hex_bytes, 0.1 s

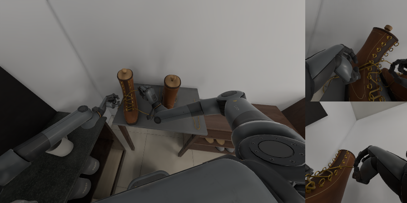R -87 455 491, -74 9 67, 2 -99 16, 0, tips 17 38 108, 24 51 110, 6 44 65, -13 42 58. L -223 522 453, 86 31 41, 40 9 -91, 2, tips 17 -33 107, 25 -59 109, 6 -44 75, -13 -40 67. Base. Camera 631, 0 76 65, 100 0 0

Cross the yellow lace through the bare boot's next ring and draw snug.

800800800800800800FFF8008008008008008008008008008008008008057FA8178107A2737FBB800800800800800800800800800800800800800800800
